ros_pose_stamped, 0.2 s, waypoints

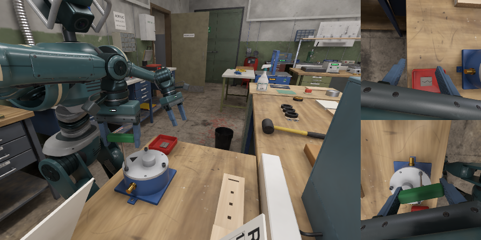R 312 -236 188, -1 -1 -100, -100 -8 1, 79. L 429 65 133, 37 -17 -91, -41 -91 0, 66. Base. Camera 545 -623 443, -15 90 -40, 99 16 0
right_pose: {position: {x: 0.3120, y: -0.2360, z: 0.1876}, orientation: {x: 0.736, y: -0.677, z: 0.000, w: 0.005}}
right_gripper: {position: 0.0794}
left_pose: {position: {x: 0.4291, y: 0.0645, z: 0.1326}, orientation: {x: 0.957, y: -0.202, z: 0.203, w: 0.045}}
left_gripper: {position: 0.0661}
base: {forward: 0.0000, left: 0.0000, turn_left: 0.000}

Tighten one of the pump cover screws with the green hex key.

right_pose: {position: {x: 0.3120, y: -0.2360, z: 0.1906}, orientation: {x: 0.762, y: -0.647, z: 0.001, w: 0.005}}
right_gripper: {position: 0.0696}
left_pose: {position: {x: 0.4294, y: 0.0646, z: 0.1323}, orientation: {x: 0.957, y: -0.202, z: 0.203, w: 0.045}}
base: {forward: 0.0000, left: 0.0001, turn_left: 0.000}
